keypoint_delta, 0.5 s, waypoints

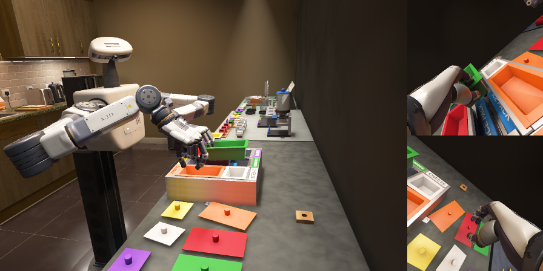R -56 290 721, 0 100 0, 97 0 -25, 30, tips 15 24 124, 24 69 125, 6 69 125, -10 40 66, -21 39 60. L -6 359 1019, 42 88 -21, -78 47 41, 0, tips 16 -42 124, 20 -56 125, 4 -53 125, -13 -50 121, -27 -52 108. Base. Camera 1282, -2 27 96, 100 6 0

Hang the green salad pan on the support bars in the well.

R500500500t500500500i500500500r500500500l500500500 L502543501501499500501499500t501477489i500516493m500505497r501503499l500499500 B500499500
